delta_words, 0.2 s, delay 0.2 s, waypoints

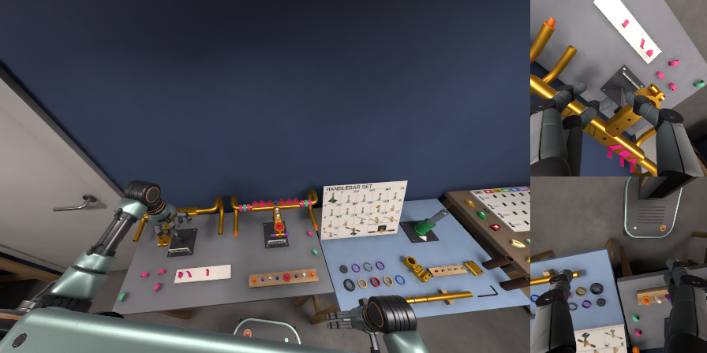R 285 749 43, -2 100 -1, -100 -2 5, 126, tips 0 -75 146, 12 74 147, -12 74 147. L -359 662 329, 5 100 -1, -69 3 -72, 35, tips 0 18 146, 12 -52 147, -12 -16 147. Base. Head 6 47. Camera 1693, 0 73 68, 100 0 0

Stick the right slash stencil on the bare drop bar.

R right 0 cw 1i500500500m500500500 L right 17 down 91 near 66 tipaway 0 open 1t500500500i500500500m500500500 B499500500
